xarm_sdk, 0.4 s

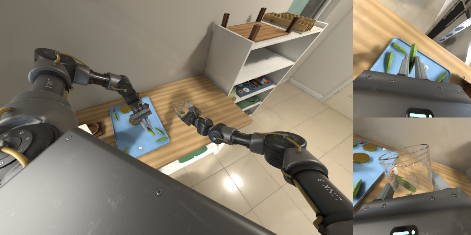R 577 213 147, 51 82 -27, 81 -35 46, 82. L 371 338 117, -31 -61 -73, -94 33 12, 16. Base. Head 26 53. Camera 115 33 721, 54 26 -80, 43 -90 0
right.set_servo_cartesian([576.6, 213.5, 146.7, 120.6, -57.5, 121.7])
right.set_gripper_position(630)
left.set_servo_cartesian([370.8, 338.5, 116.9, 170.7, -42.1, -103.1])
left.set_gripper_position(120)
base.move(0.0, 0.0, 0.0)
head.move(25.7, 53.5)

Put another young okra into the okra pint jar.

right.set_servo_cartesian([577.8, 212.8, 146.9, 120.6, -57.6, 121.7])
right.set_gripper_position(542)
left.set_servo_cartesian([445.8, 306.2, 196.5, 162.1, -20.8, -68.4])
left.set_gripper_position(67)
